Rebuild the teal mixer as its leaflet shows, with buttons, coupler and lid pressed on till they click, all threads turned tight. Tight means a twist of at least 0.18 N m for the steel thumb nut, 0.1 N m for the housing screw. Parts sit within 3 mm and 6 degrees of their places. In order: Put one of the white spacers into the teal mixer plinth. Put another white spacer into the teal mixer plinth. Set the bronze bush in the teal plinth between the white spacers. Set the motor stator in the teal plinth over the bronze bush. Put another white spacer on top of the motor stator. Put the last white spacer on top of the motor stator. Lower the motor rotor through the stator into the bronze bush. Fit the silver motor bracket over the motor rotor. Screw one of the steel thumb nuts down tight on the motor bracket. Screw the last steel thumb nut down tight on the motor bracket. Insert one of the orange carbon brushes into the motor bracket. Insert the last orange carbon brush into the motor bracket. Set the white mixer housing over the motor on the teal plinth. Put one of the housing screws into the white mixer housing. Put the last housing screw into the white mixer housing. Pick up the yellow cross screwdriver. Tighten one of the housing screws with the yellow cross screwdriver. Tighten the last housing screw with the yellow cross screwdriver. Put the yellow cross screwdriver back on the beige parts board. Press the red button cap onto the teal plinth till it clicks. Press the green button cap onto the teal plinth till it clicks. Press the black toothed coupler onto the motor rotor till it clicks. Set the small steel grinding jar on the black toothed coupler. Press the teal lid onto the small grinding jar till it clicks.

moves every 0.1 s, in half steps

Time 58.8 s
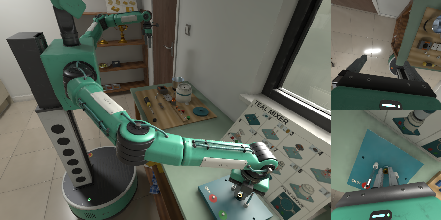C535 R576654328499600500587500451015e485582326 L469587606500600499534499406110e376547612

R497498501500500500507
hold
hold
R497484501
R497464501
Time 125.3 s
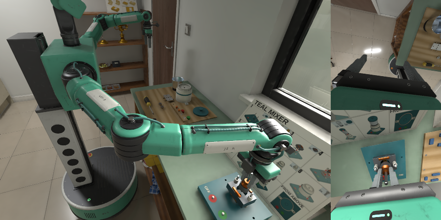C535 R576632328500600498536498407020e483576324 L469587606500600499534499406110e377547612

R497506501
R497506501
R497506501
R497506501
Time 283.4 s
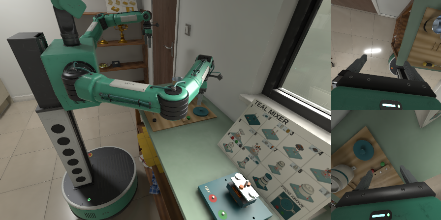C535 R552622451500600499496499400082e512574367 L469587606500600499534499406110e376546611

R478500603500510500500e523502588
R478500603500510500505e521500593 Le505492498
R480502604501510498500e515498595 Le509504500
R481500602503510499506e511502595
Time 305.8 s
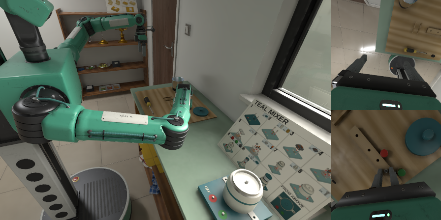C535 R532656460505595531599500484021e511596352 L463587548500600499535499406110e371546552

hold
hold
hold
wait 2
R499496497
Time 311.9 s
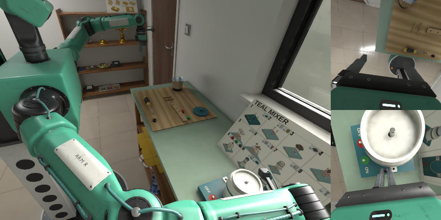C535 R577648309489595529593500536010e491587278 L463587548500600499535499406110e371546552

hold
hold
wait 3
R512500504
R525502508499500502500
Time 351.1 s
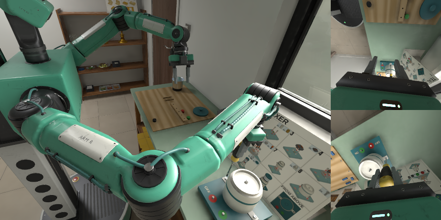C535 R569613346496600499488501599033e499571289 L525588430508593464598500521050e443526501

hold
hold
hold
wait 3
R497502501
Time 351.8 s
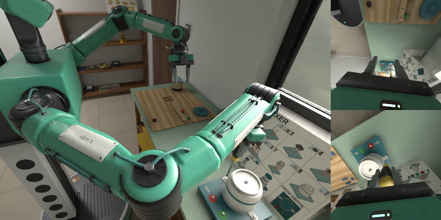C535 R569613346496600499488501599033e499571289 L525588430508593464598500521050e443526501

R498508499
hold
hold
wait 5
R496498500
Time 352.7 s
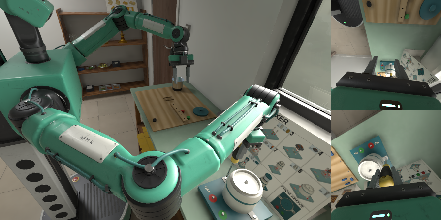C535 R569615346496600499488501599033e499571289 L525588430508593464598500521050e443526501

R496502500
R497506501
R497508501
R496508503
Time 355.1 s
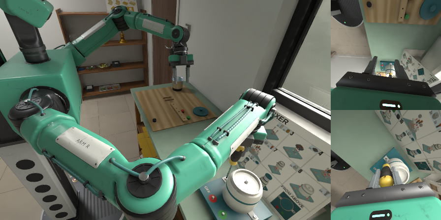C535 R569617346502600503596499473033e497573286 L525588430508593464598500521050e443526501

R498504499502602501500e500502500
R498504499500602500500
R497504501500602500500
R498504499500602500500e505500507
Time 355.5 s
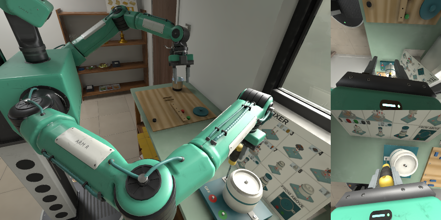C535 R569617346505600501550499413033e496573285 L525588430508593464598500521050e443526501

R498504499500600500500
R498504499500602500500
R496504498500602500500e506498510
R496504498500602500500
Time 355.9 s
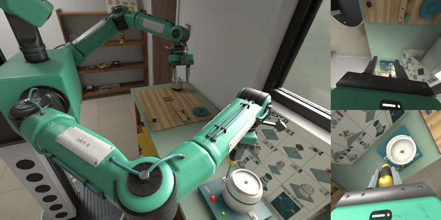C535 R569617346505600498476499403033e497572286 L525588430508593464598500521050e443526501

R496504498500602500500
R496504500500602500500e509500513
R496504500500602500500
R496504500500602500500
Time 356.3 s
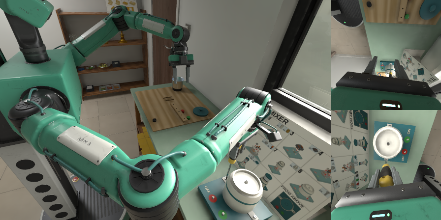C535 R569617346503600495415500448033e498572287 L525588430508593464598500521050e443526501

R496504500500602500500e509502513
R496504500500602500500
R496504500500594500500
R496504500500558500500
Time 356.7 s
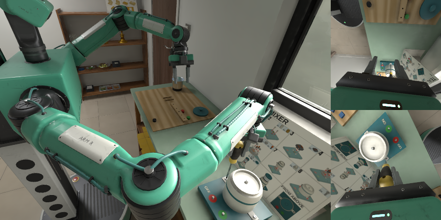C535 R569617346500600494401501515033e498572288 L525588430508593464598500521050e443526501

R497504501500520500500
hold
hold
R497500501500502500500
R497496501e504490506
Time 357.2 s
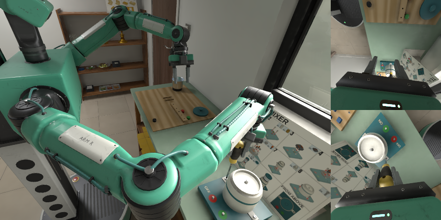C535 R569617346500600495402501520033e498573288 L525588430508593464598500521050e443526501

Re504490506
hold
hold
hold
R497494501
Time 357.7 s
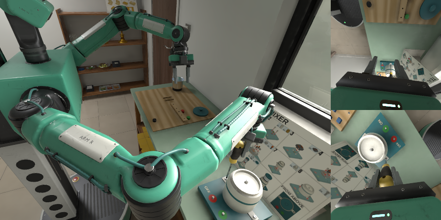C535 R569617346500600495402501520033e498571288 L525588430508593464598500521050e443526501

R497492501
hold
R496496503500494500500
R497496501500458500500
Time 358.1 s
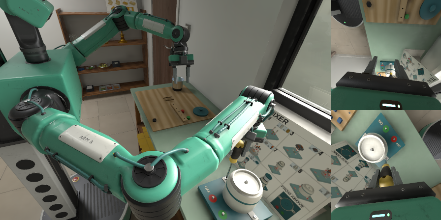C535 R569616346500600495402501518033e498571288 L525588430508593464598500521050e443526501

R497496501500418500500
R497498501500400500500
R497498501498398499500e502502501
R499496502498400499500
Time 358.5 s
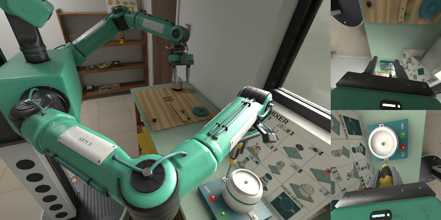C535 R569616346503600495413500451033e498572287 L525588430508593464598500521050e443526501

R499496502499400502500
R496498503499400502500e498496499
R496496503500400500500
R496494503500398500500
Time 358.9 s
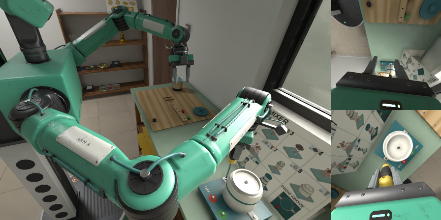C535 R569616346505600498471500404033e497572286 L525588430508593464598500521050e443526501

R497496501500398500500
R499498502498400499500
R499498502498400499500e501496503
R496498503498400499500
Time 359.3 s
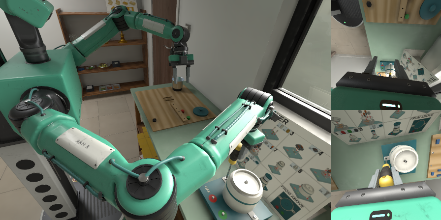C535 R570616346505600501546499411033e496572285 L525588430508593464598500521050e443526501

R495496502500400500500
R495496502499398502500
R497496501497398501500e504502509
R496498503498400499500
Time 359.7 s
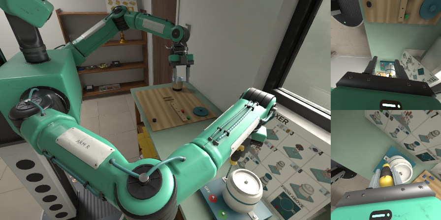C535 R569616346502600503595499469033e497573286 L525588430508593464598500521050e443526501

R495496502500400500500
R495496502500398500500e504496509
R496498500500400500500
R496496500498400499500
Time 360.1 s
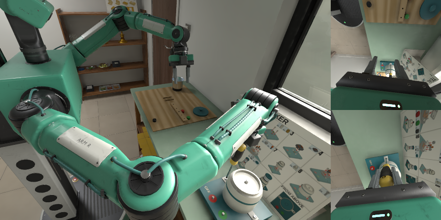C535 R569616346498600503590500544033e497572286 L525588430508593464598500521050e443526501

R497496501498400499500
R497496501500398500500e507496513
R496498500500398500500
R496496500500400500500
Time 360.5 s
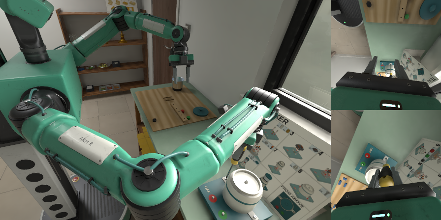C535 R569616346496600501534501594033e498572288 L525588430508593464598500521050e443526501

R496498500498408499500
R497502501500442500500
R497506501500486500500
R497504501500540500500e501496503
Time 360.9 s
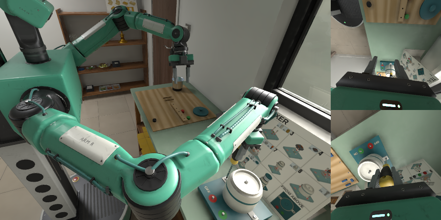C535 R569617346496600498491501600033e499573289 L525588430508593464598500521050e443526501

R497504501500582500500
R497504501500600500500
R499502502500602500500
R497502501500602500500e500502500
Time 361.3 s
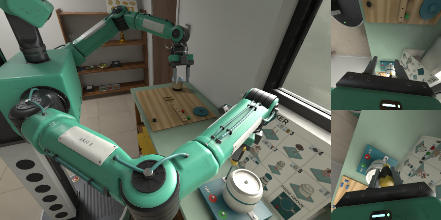C535 R569617346497600501556501583033e498573288 L525588430508593464598500521050e443526501

R497502501500602500500
R497502501500602500500
R499502502500604500500e500498500
R499502502500604500500
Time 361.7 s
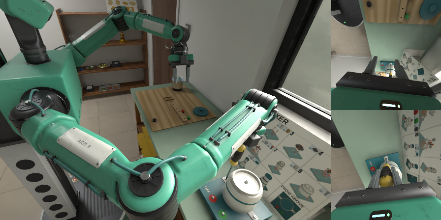C535 R569617346500600503598500521033e497573286 L525588430508593464598500521050e443527501

R497502501500598500500
R497502501500574500500
R498502499500548500500
R498502499500536500500
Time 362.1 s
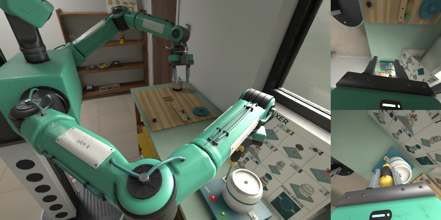C535 R569617346502600503594499466033e497573285 L525588430508593464598500521050e443526501

R498502499500536500500
R497502501500536500500e501494503
R497502501500538500500
R498502499500562500500
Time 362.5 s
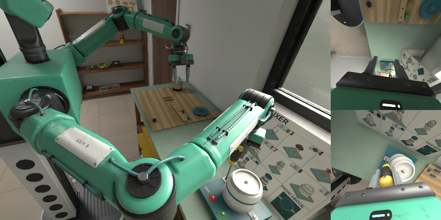C535 R569617346503600503581499442033e496572285 L525588430508593464598500521050e443526501

R498502499500584500500
R498502499500572500500
R497502501500548500500
R497502501500536500500
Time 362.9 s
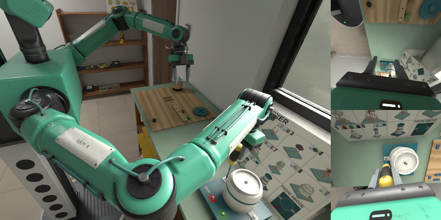C535 R569617346505600501543499410033e497573285 L525588430508593464598500521050e443526501

R496502500500534500500
R496502498500536500500e501494503
R498502499500540500500
R498502499500562500500
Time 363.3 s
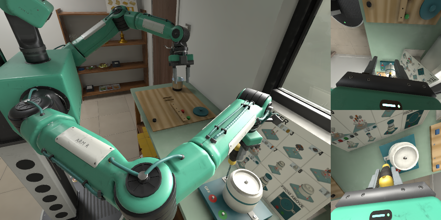C535 R569617346505600500517499401033e496572285 L525588430508593464598500521050e443526501

R498502499500588500500
R496502498500600500500
R496502500501602498500e508502511
R496502500501602498500
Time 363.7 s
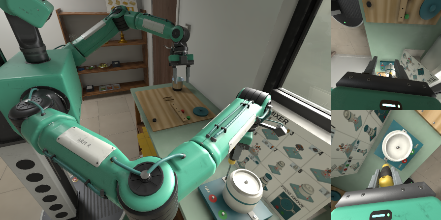C535 R569617346505600497449500414033e497572286 L525588430508593464598500521050e443526501

R496502500500602500500e507496513
R497502501502602501500
R496502500500602500500
R496502500500604500500
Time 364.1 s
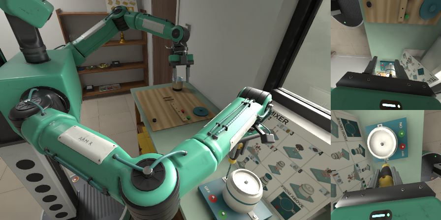C535 R569617346502600494404500473033e498572288 L525588430508593464598500521050e443526501

R496502500503596499500e504500506
R496502500500560500500
R497502501500522500500
hold
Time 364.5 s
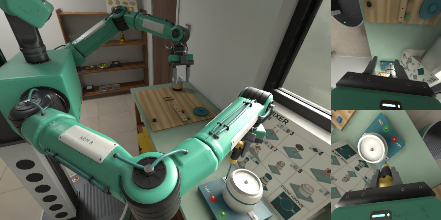C535 R569617346500600495402501519033e498572288 L525588430508593464598500521050e443526501

hold
R497498501
R497496501
R497494501
hold
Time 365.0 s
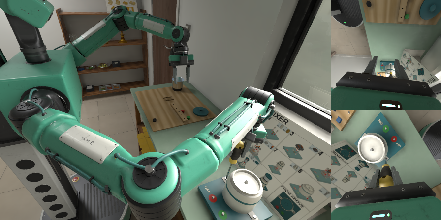C535 R569617345500600495402501519033e498572288 L525588430508593464598500521050e443526501

hold
hold
hold
R496496503500502500500
R496496503500494500500
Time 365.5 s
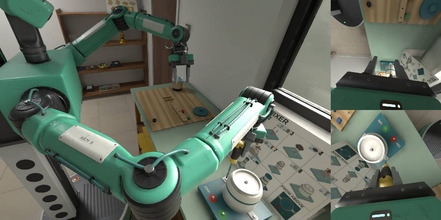C535 R569617346500600495402501519033e498572288 L525588430508593464598500521050e443526501

R497496501500456500500
R497496501500418500500
R497496501500402500500e500496500
R497496501500400500500
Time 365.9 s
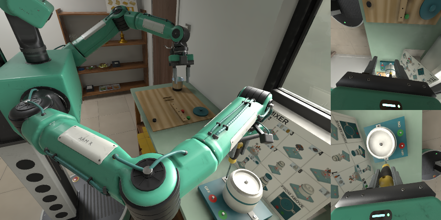C535 R569616346502600495409500460033e498572287 L525588430508593464598500521050e443526501

R499496502500400500500
R499498502498400499500
R498498504498400499500e500500500
R496496503499398502500
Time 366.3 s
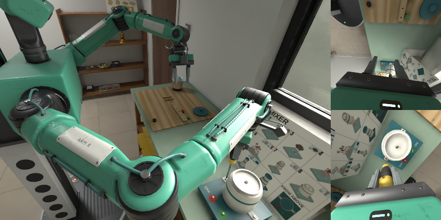C535 R569616346505600497462500407033e497572286 L525588430508593464598500521050e443526501

R496496503499398502500
R497498501500400500500
R497498501500400500500e498496499
R497496501498400499500
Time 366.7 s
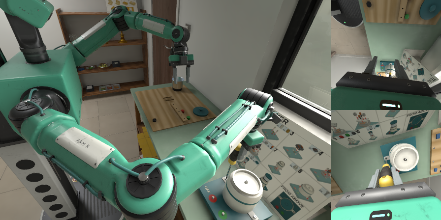C535 R569617346505600501538499407033e496572285 L525588430508593464598500521050e443526501

R496496503498400499500
R496496503500400500500
R495498502500400500500
R495498502498398499500e504496506
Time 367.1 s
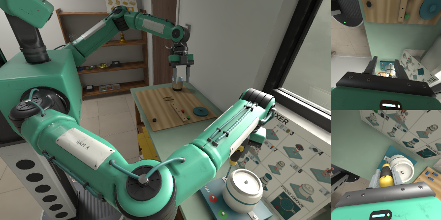C535 R569617346502600504591499460033e496573285 L525588430508593464598500521050e443526501

R495496502498400499500
R496494503500400500500
R497498501499400502500
R497498501498400499500
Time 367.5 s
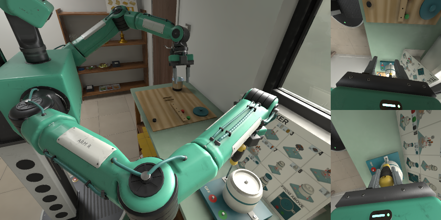C535 R569616346499600503594500534033e497573286 L525588430508593464598500521050e443526501

R496498500498398499500e504498509
R496496500500398500500
R496496500500400500500
R496498500498400499500e509500513
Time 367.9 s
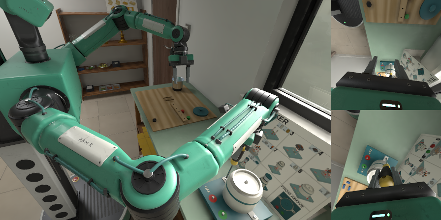C535 R569617346496600501543501590033e498573288 L525588430508593464598500521050e443526501

R497496501498398499500
R497496501500406500500
R496502500500442500500
R497504501500488500500e504496506
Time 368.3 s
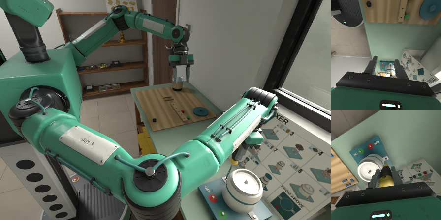C535 R569617346497600498490501600033e499573288 L525588430508593464598500521050e443526501

R497504501500540500500
R497506501500582500500
R497504501502598501500
R497504501502602501500e500500500
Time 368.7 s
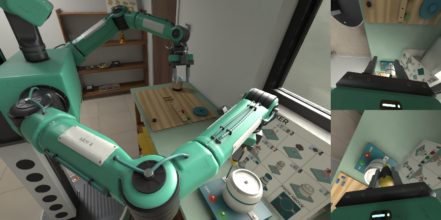C535 R569617346497600501547500588033e498573288 L525588430508593464598500521050e443526501

R496504503500604500500
R498504504500604500500
R499504502500602500500
R499504502500602500500e500500500
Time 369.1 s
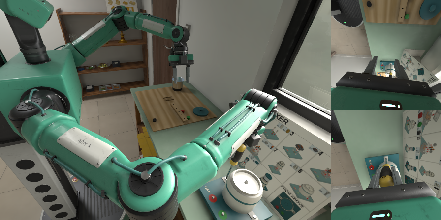C535 R569617346499600503595500531033e497573287 L525588430508593464598500521050e443527501

R498504499500604500500
R498504499500604500500
R498504499500602500500
R498504499500604500500e503498504
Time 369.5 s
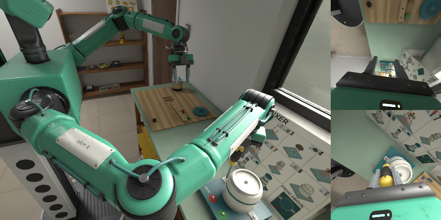C535 R569617346503600503590499455033e497573285 L525588430508593464598500521050e443527501

R498504499500604500500
R498504499500602500500
R498504499500602500500
R498504499500604500500e504498506
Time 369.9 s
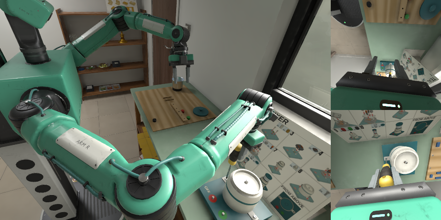C535 R569617346505600500533499406033e497573285 L525588430508593464598500521050e443527501

R496504498500604500500
R496504498500604500500
R496504498500604500500e506502510
R496504500502602501500
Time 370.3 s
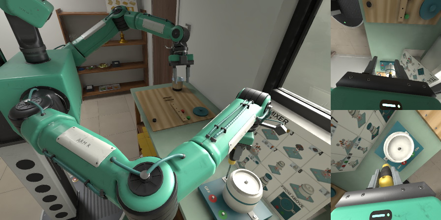C535 R569617346505600497458499409033e497573286 L525588430508593464598500521050e443526501

R496504500500602500500
R496504500500604500500e509500513
R496504500502604501500
R496504500500602500500
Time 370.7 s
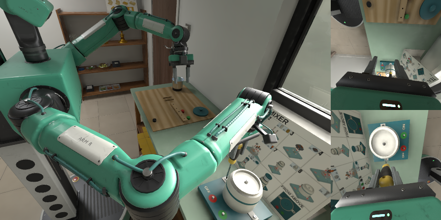C535 R569617346502600495407500464033e498572287 L525588430508593464598500521050e443526501

R495504502500602500500e507498513
R496504500500596500500
R496504500502560501500
R497504501500522500500
